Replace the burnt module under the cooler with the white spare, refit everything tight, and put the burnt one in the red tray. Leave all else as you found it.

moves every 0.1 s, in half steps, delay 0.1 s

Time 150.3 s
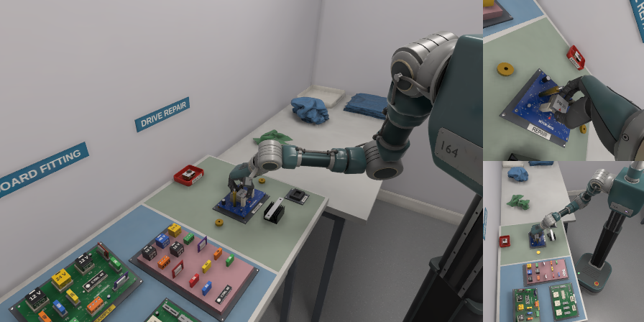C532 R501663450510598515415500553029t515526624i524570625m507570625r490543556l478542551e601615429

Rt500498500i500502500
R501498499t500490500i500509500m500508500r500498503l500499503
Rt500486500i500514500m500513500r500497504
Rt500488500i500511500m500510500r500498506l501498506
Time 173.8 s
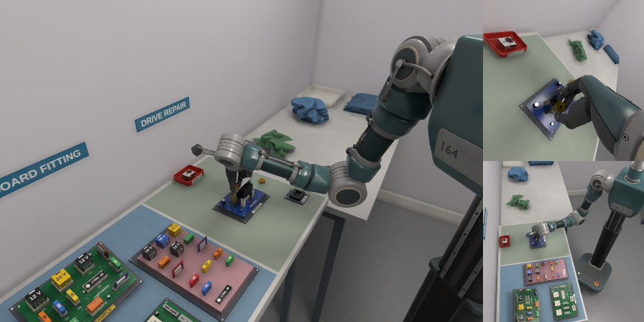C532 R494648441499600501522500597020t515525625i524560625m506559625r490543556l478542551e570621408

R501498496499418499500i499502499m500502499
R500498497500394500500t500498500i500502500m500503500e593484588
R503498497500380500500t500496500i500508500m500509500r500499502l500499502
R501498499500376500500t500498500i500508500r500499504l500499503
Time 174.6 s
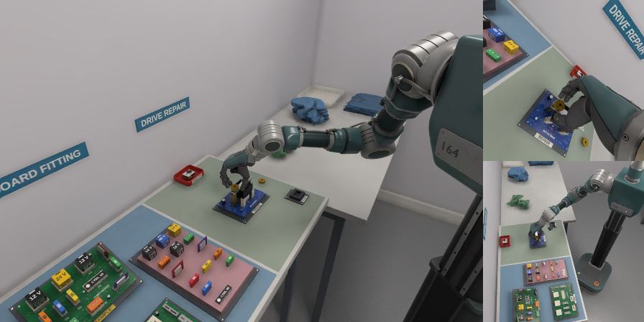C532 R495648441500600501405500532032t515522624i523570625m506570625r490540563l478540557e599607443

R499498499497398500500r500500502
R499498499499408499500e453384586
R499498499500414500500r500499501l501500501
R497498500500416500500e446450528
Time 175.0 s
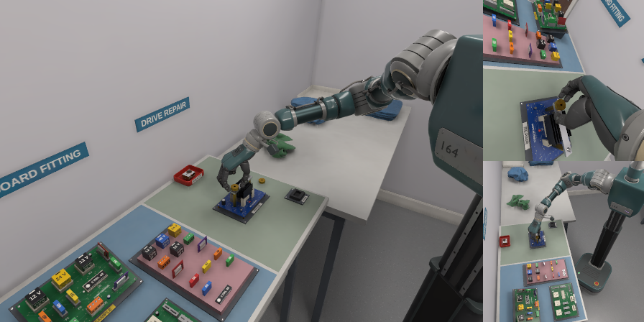C532 R495648441500600501407500463032t515523624i523570625m506570625r490541565l478540558e596582465

R497498500500418500500r500500501l500499501
R499498499499414499500l500499501
R501498499499400499500
R501498499500388500500
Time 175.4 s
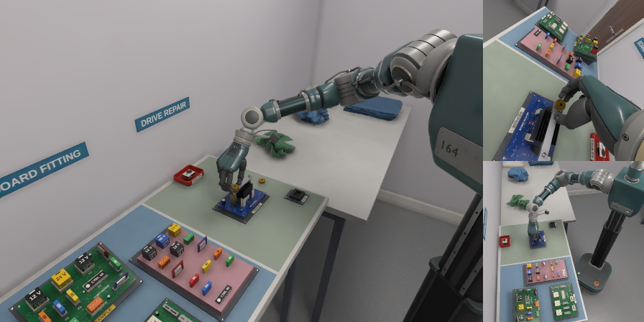C532 R494648441500600501444501417032t515523624i523570625m506570625r490540566l478539560e585576469

R501498499500380500500
R503498497500380500500
R503496497500390500500
R503498497501406499500
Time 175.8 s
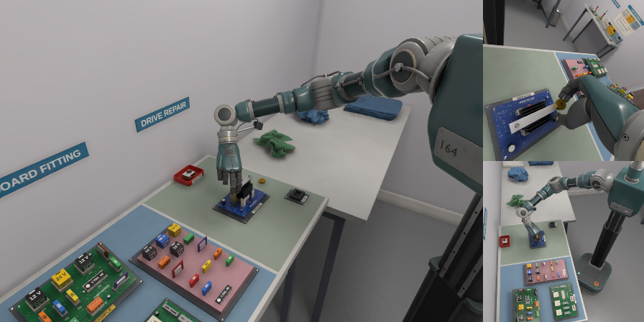C532 R494648441499600500523500403032t515523624i523570625m506570625r490540566l479539560e566578464

R504498499501442499500
hold
R506500500501496499500
hold
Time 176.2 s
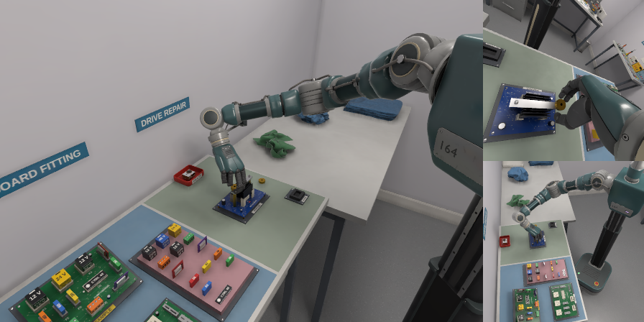C532 R494648441499600500555500416032t515523624i523570625m506570625r490540566l479539560e556580459

hold
hold
Rt500503500i500498500m501497500
Rt500505500i500496500m501495500
Rt500505500m500495500
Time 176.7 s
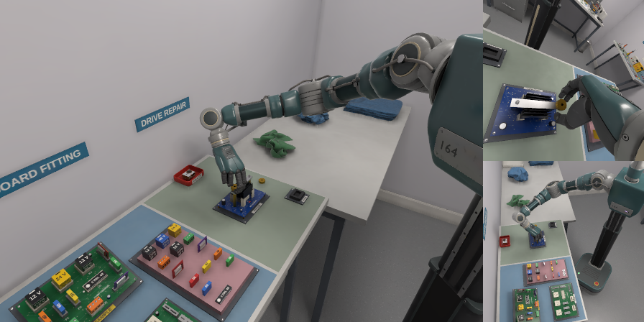C532 R494648441500600500555500417031t515524624i523570625m506569625r490540566l479539560e556580459

Rt500505500i500496500m500499500
Rt500505500i500496500
Rt500504500i501500500
Rt500502499i500499500m500497499
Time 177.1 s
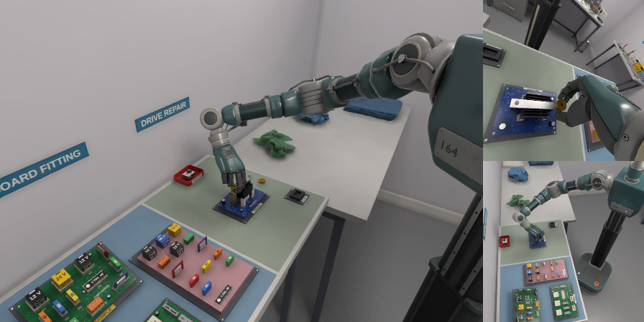C532 R494648441500600500555500417021t515530625i524566626m507567626r490540566l479539560e556580459

Rt501509497i499495498m499493497r500500498l500500498
Rt501515495i499491497m499490496r500500497l501500497
Rt501517494i499490497m499490496r500500497
R501498499500504500500t501516495r500500497l501501497
R501498499500524500500r500500497
R503500497501548501500r500500497l500500498
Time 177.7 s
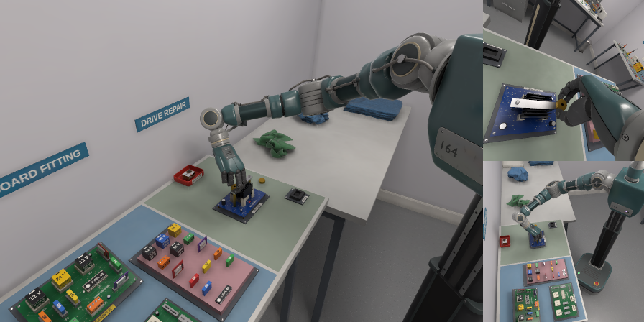C532 R494648441500600500554500416018t515532624i524565625m505566625r490540563l479539556e556580459

R504500499501580501500r500500497l500500498
R501498499500602503500
R501498499499614501500r500501497l500501498
R501498499500616503500
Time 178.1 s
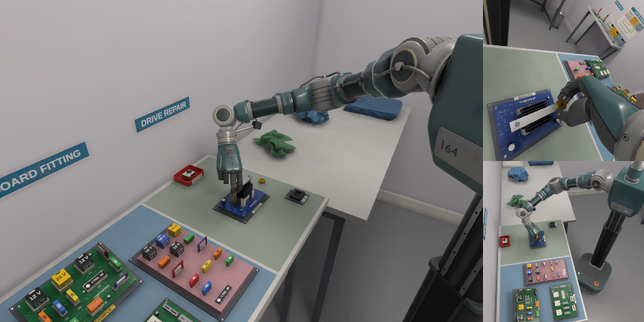C532 R495649441500600501507501400017t515532624i524565625m505565625r490540559l479540554e567578464

R499498499500608503500
R499498499500598503500t502516495m501492498r499501499l500501499
R499498499499592501500e564502502
R499498499500590503500e569544479
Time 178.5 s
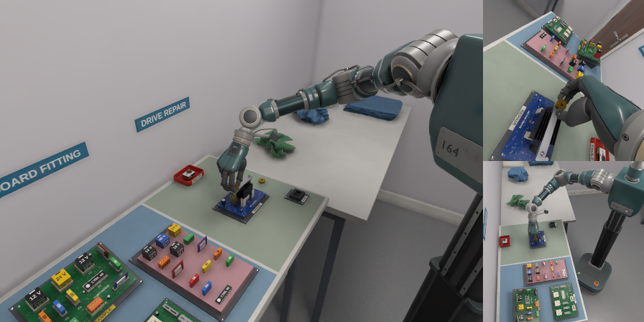C532 R495648441500600501437501423017t515532624i524565625m506564625r490541557l478541552e584574469

R499498499500590503500r500501499l500501499e567572459
R499498499501592501500e556590442
R499500499500596500500
R499500499500602500500
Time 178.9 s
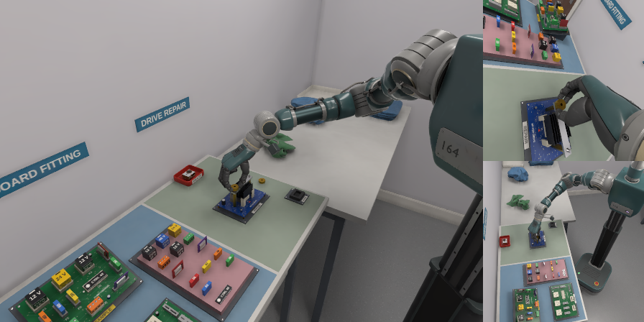C532 R495648441500600500403500475018t515531624i524565625m507564625r490542556l478542551e598586463

R499500499501610501500
R499500499501618501500
R499500499500624500500
R497500500501624499500
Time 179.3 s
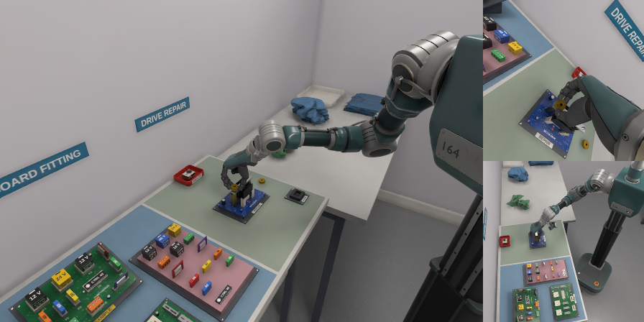C532 R495648440499600500412499548018t515531624i524564625m507563625r490542556l478542551e599608440

R499500499501624499500
R500500500501624499500t502518494m499495498r500501500e390534395
R500500497501614499500
R500500497500598497500
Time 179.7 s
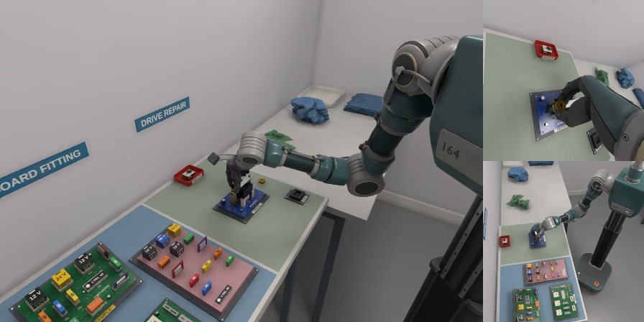C532 R494648440498600499480500598018t514529624i524562624m507562625r490543556l478542551e582621416

R503500497500562497500t504520494i498495499m500496498
hold
hold
hold
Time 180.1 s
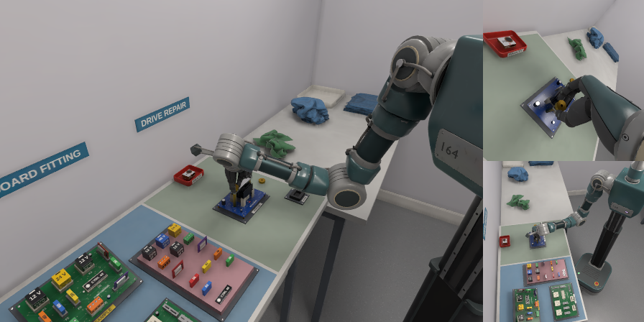C532 R494648440499600500527500596018t514530624i523563625m506563625r490543556l478542551e569621406

R501500499500496497500t502511497i500497499m500498499
R501500499500490497500t500501500i500499500m500499500
R501500499500472497500t499499500i500501500m500501500
R501500499499448499500t500499500i500502500m500502500
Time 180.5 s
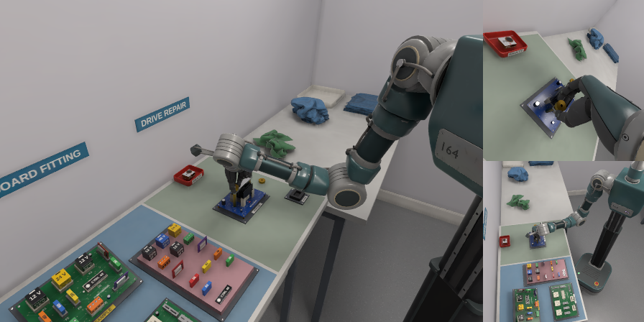C532 R494648440499600500524500597019t514528625i523563625m506563625r490543556l478542551e569621406

R503500497499416499500t500500499i500503500m500503500e576496566
R503500497499392499500t499500499i500503500m500503500
R503500497500378497500t499498499i500504500m500505500r500499502l500499501e603466610
R501500496500374497500t500498499i500504500r500500504l501497503
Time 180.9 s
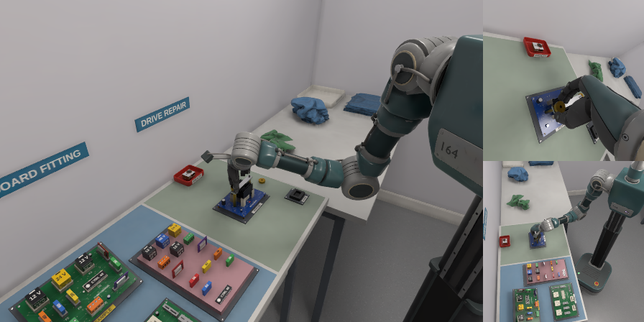C532 R494648441499600500474500596026t515524624i523566625m506566625r490543556l478542551e583621417

R501500493499374499500t501499500m500503500r500499504l501498506
R501500493499376499500r500497505l500499504e559408633
R501500493499380499500r500497504l500500502
R500500494499384499500t500501500r500499505l500500502
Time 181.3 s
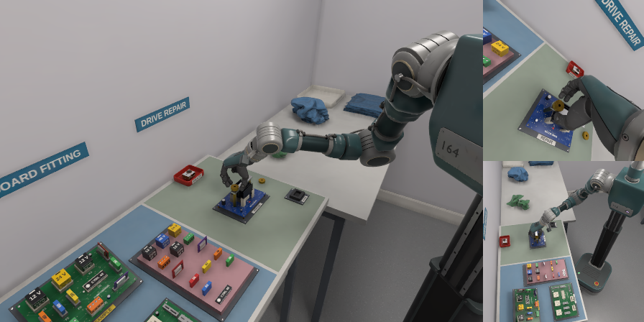C532 R495648441500600501410500543032t515523624i523570625m506570625r490541561l478540556e599607442

R500500494497394500500r500500502
R500502494499406499500r500500502e457384587
R501502496499412499500r500500501l501500502e447414558
R501500499499414499500
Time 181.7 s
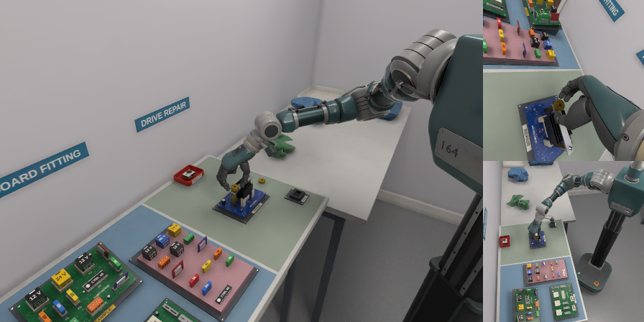C532 R495648441500600501404500471031t515523624i523570625m506570625r490540565l478540558e596583464

R501500499499414499500
R500500497500410500500
R500500497500398500500l500499500
R501498499499384499500
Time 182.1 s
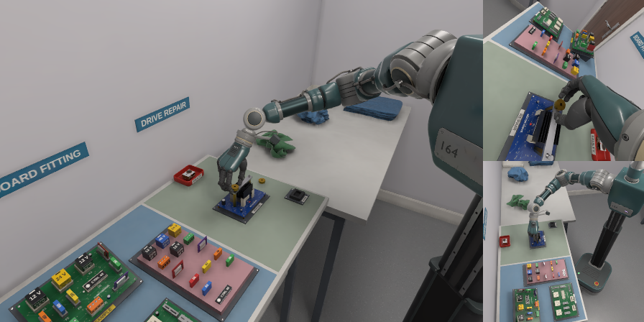C532 R494649441500600501438501421031t515523624i523570625m506570625r490540566l479540559e585576469

R501498499499378499500
R503498497500380497500
R504498499501392499500
R504498499501410499500
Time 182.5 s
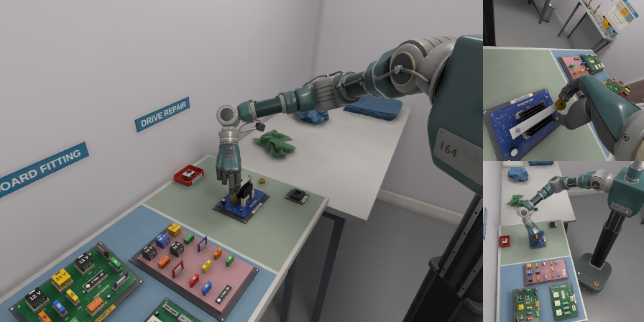C532 R494649441499600500516500401031t515523624i523570625m506570625r490540566l479539559e565579464

R506498500501446499500
hold
R506500500
hold
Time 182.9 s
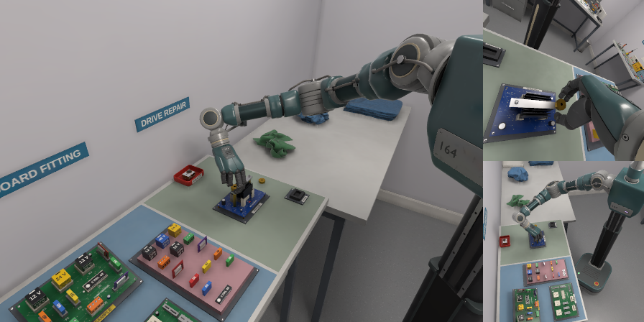C532 R494648441500600500555500416031t515523624i523570625m506570625r490540566l479539559e556580459

hold
hold
Rt500503500i500498500m500498500
Rt500504500i500497500m500496500
Rt500504500i500497500
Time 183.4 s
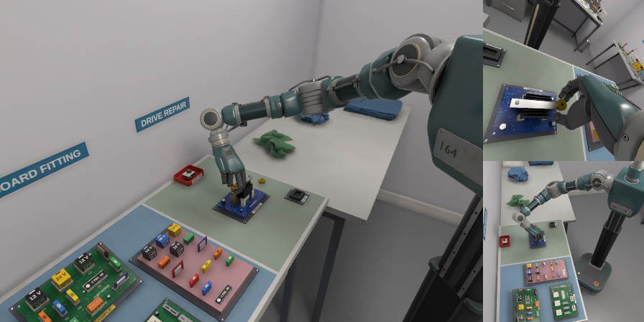C532 R494649441500600500555500416030t515524624i523569625m506569625r490540566l479539559e556581459

Rt500504500i500497500m500496500
Rt500503500i500496500m500501500
Rt500503500i500501500m500501500
Rt500503500
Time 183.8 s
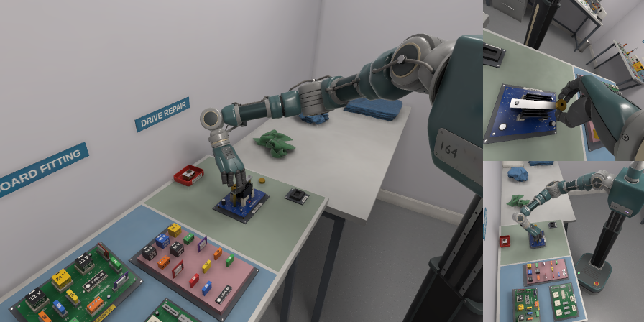C532 R494649441500600500555500416022t515529624i523566625m506567625r490540566l479539559e556581459

Rt500504500
Rt500499500
R503498497t501506498i500496499m500496499r500501499l500501499
Rt501513496i499492499m500493498r500500497l501500497
Rt502517494i499491498m500492497l501500497
R503498497500504500500r500500497l501501497
R503498497500524500500t502516495i499492498m500492497r500500497l501500498
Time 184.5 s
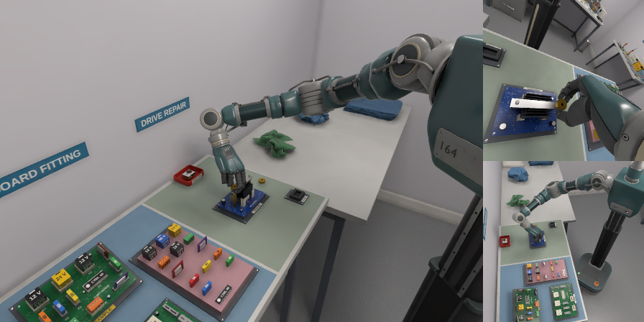C532 R494649441500600500555500416018t515532624i523566625m506566625r490540564l479539557e556581459

R503500497501552501500r500500497l500500498
R503500497500584503500t501516495r500500497l500500498
R503498497500608503500r500500497l500500498
R501498499499618501500
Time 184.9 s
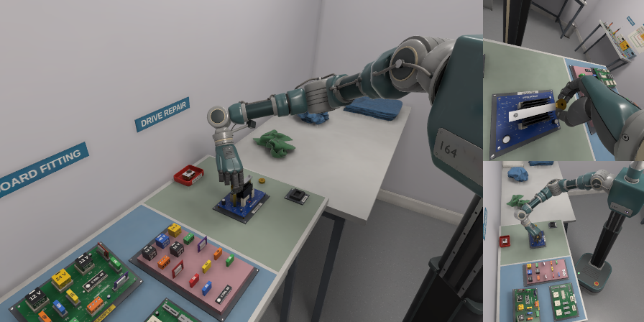C532 R494649441500600501524501403018t516532624i524565625m507565624r490540560l479540554e563579463

R500498497499616501500m499493498r500501498l500501498
R500498497500606503500
R500498497500598503500
R499498496500592503500r499501499l500501499e568516495
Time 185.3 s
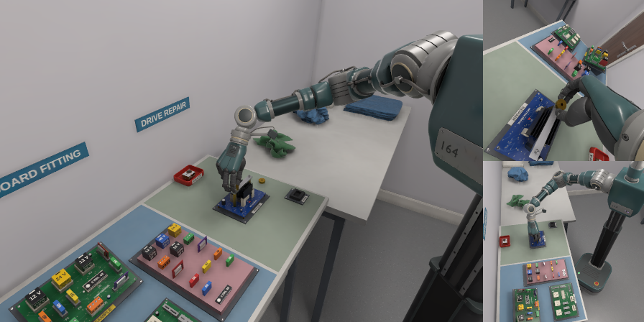C532 R495649441501600500447501415018t516532624i524565625m506565625r491540557l479540552e582575469

R497498497500590503500e571560469
R497498497500590503500e564582451
R497498497501592501500m500494498r500502499e551592435
R499500499501596501500
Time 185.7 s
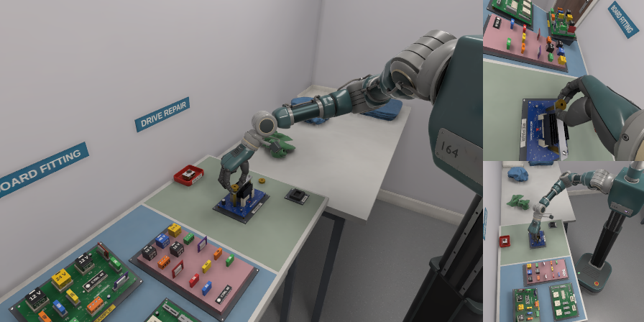C532 R495649441500600500407500463018t516532624i524565625m506564625r490541557l478541551e596583465

R497500500500604500500
R497500500500612500500
R497500500503620500500
R499500499503624500500
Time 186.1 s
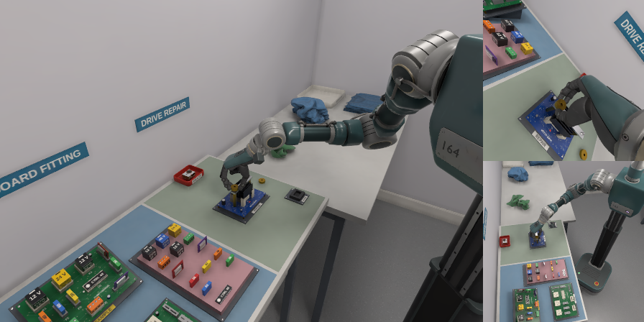C532 R495649440500600499405500533018t516531624i524565625m506564625r490543556l478541551e601604445

R499500499501624499500
R499500499501624499500e396550383
R499500499501622499500
R500500497501612499500e392512419
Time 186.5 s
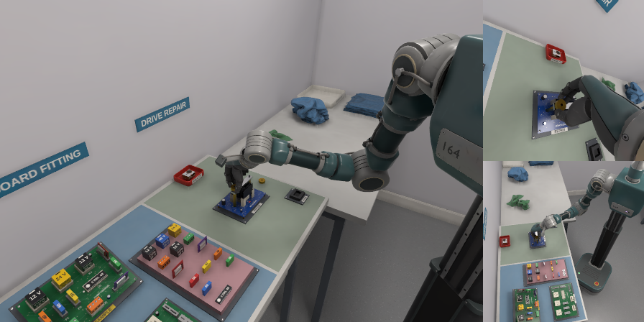C532 R494649440499600499463500593018t516531624i524564625m506563625r490543556l478541551e586620419

R500498497500592497500e408498450
R501498499500554497500
R503498497
R503498497501504499500
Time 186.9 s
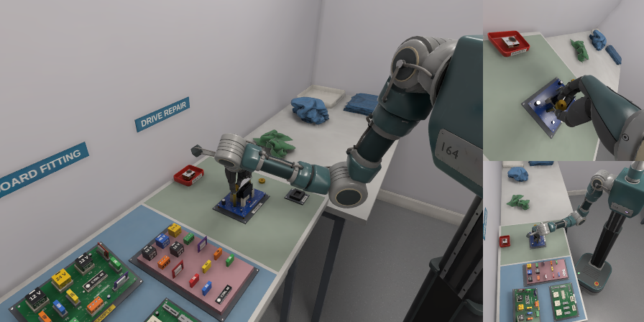C532 R494649440499600500525501597018t515530624i523564625m506564625r490543556l478541551e570621407

hold
R503498497500500497500
Rt501513496i499496499m500497499
R501498499500496497500t500504499i500499500m500499500
R501498499500488497500t500499500i500501500m500501500
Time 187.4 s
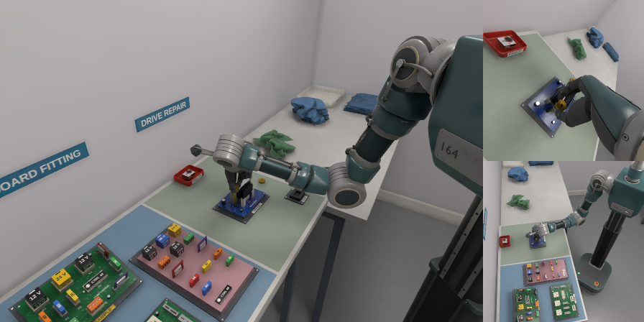C532 R494648440499600500527500596018t515530624i523564625m506564625r490543556l478541551e569621407

R503500497500470497500t500499500i500502500m500502500
R503500497499446499500t500499500i500503500m500503500
R503500497499414499500i500503500m500503500e576494566
R501498496500390497500t499497499i500504500m500504500r500499502l500499501
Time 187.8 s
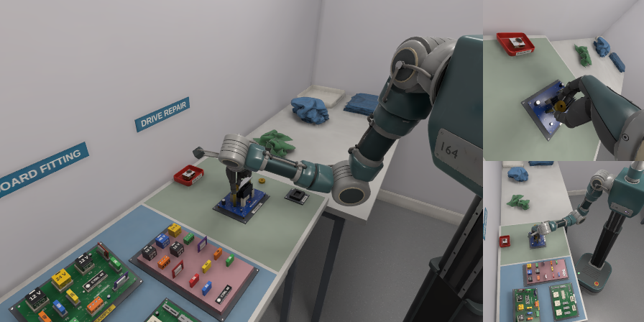C532 R494648441499600500508500600024t515526625i523566625m506565625r490543556l478541551e574622410

R501500496500378497500r500498504l500499503e600464609
R501500496499374499500t499498499m500503500r500499503l501498506
R500500494499374499500t500499500r500499506
R499500493500376500500i500501500l500500503e553402633
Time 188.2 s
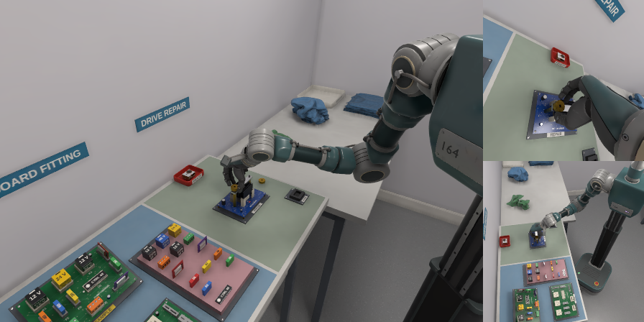C532 R495649441500600500434500575031t515523624i523569625m506570625r490541559l478540554e594615431

R499500493500380500500r500499505l500500503
R500500494499386499500t500501500r500500502l500500502
R500498497499398499500r500500502e470374606
R500500497499408499500l501500501
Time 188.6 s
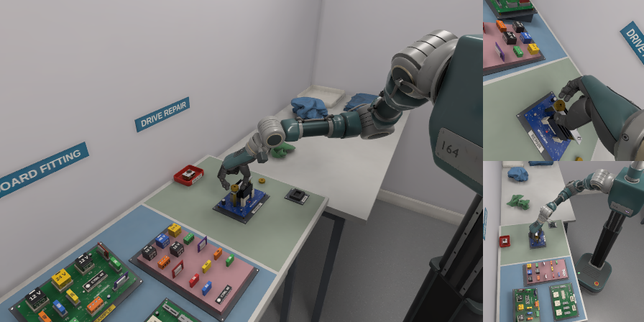C532 R495649441500600501400500502032t515523624i523570625m506570625r490540565l478539558e600593457

R500502497500416500500e446414553
R499500499500418500500l500500501e448452527
R501500499500418500500
R501498499499416499500
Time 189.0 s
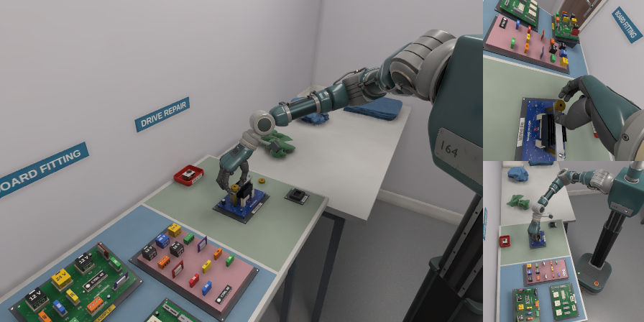C532 R494649441500600501417500444032t515523624i523570625m506570625r490540566l479539559e590575469

R501500499500404497500
R500500497500390500500
R500498497500380500500
R503498497500380500500
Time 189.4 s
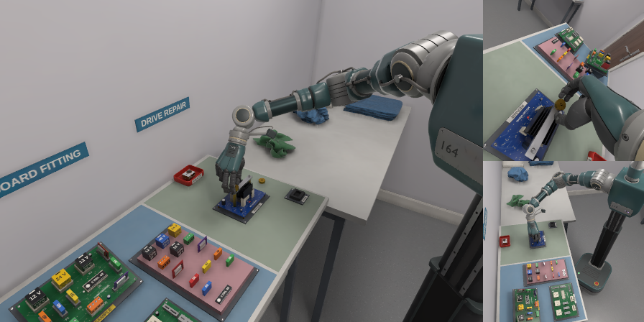C532 R494649441500600501470500405032t515523624i523570625m506570625r490540566l478539560e576576467

R504498499501388499500
R506498497500404497500
R504498499501438499500
R504498499501474499500
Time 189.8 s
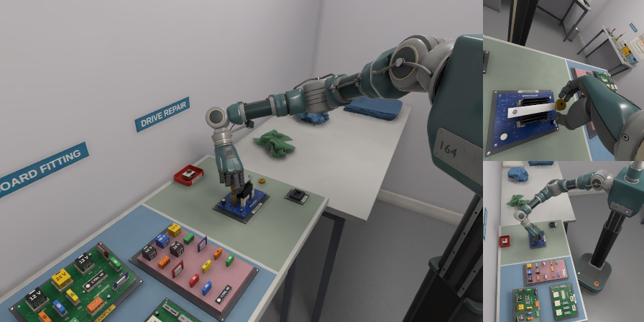C532 R494649441499600500545500411032t515523624i523570625m506570625r490540566l478539560e558580460

hold
hold
R501500499
hold
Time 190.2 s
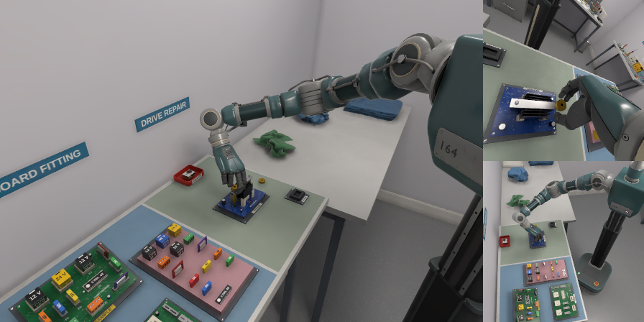C532 R494649441500600500555500417032t515523624i523570625m506570625r490540566l478539560e556580459

Rt500501500i500499500m500499500
Rt500504500i500496500m500496500
hold
Rt500504500i500496500m500496500
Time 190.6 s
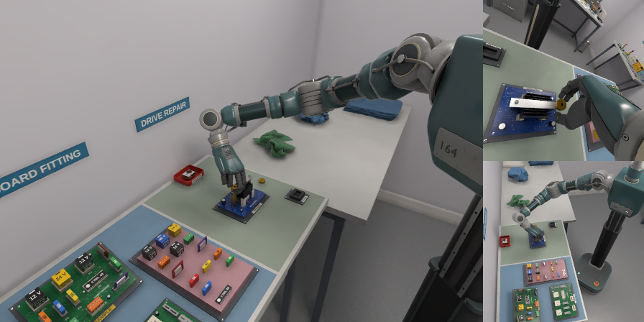C532 R494649441500600500555500416029t515525624i523569625m506569625r490540566l478539560e555581459

Rt500503500i500496500m500496500
Rt500503500i500501500m500496500
Rt500503500m500501500
Rt500499500i500499500m501500500
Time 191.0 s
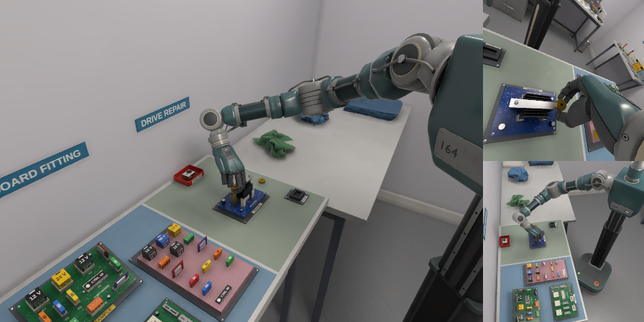C532 R494649441500600500555500416022t515529624i524567625m506565625r490540566l478539560e556581459

Rt501505499i500495500m500496499r500500499l501500499
Rt501512496i499492498m500492497r500500497l501500497
R504498499500502500500t501514496i499492498m499492497
R503500500501520501500t501510497i499494498m500494498r500500497l501500497
R503500500501546501500m500495498r500500497
R503500500501576501500t501511497i499493498r500500497l500500498
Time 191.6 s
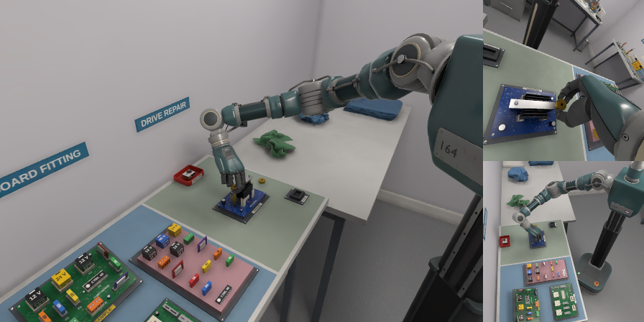C532 R494649441500600500551500414018t515531624i524565625m506564625r490540563l479539557e556581459

R503500500499600501500t501513496i499492498m500493498r500500497l500500498
R501498499500614503500t502515495m500492497r500500497l500500498
R501498499500616503500l500501498
R501498499500610503500i498491497r500501498l500501498
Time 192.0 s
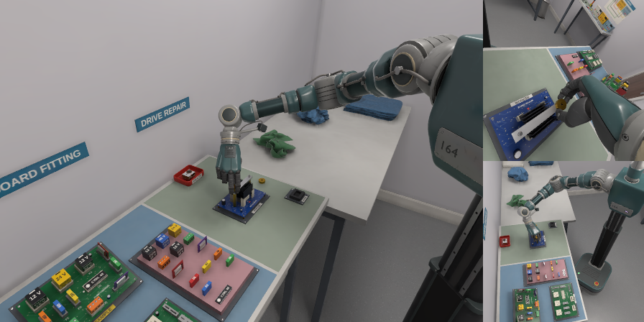C532 R494649441500600501489501401018t515531623i524565625m506564625r490540559l479539554e571577466

R499498499500600503500t501511497i498493498m499494498
R499498499500592503500t501509498i498494499m499495499r499501498l500501499e562494506
R500498497499588501500r499501499l500501499e565536483
R500498497499586501500t501513496i499493498m500496498e565568464
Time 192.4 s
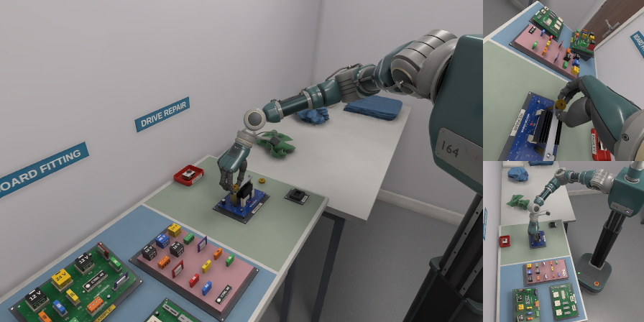C532 R495649441500600501426501433018t515530624i524565625m506563625r490541557l479541552e587573470

R499500499500588503500t501511497i499495498m500497498r500502499l500501499
R499500499501592501500e546598430
R499498499501596501500t501513496i499494498m500496498
R499500499500604500500t501515495i499493498m500495498
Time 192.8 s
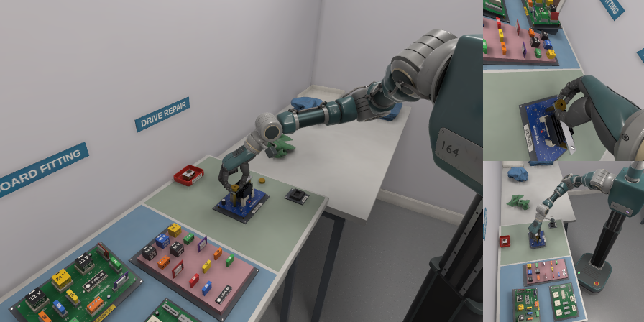C532 R495649441500600500401500488018t515530624i524565625m506563624r490543556l478542551e599589460

R499500499501614501500t502517495i499492498
R499500499503622500500
R499500499501624499500
R499500499501624499500i498493498e406560382
